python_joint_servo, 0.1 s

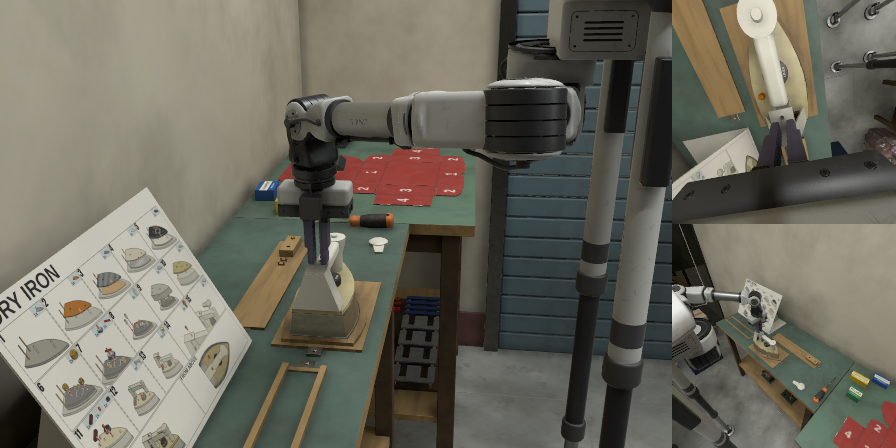R joints -86 101 92 127 83 82 49, 593 144 942, -1 0 -100, -100 0 1, 9. Torso joints 667. Base. Camera 361 1179 1399, 18 -92 -36, -98 -18 -3
arm.servo_j([-1.498, 1.759, 1.612, 2.224, 1.442, 1.430, 0.861])
arm.gripper.move(0.009)
torso.move(0.667)
base.move(0.000, 0.000, 0.000)

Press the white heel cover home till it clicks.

arm.servo_j([-1.498, 1.759, 1.612, 2.223, 1.442, 1.430, 0.862])
arm.gripper.move(0.010)
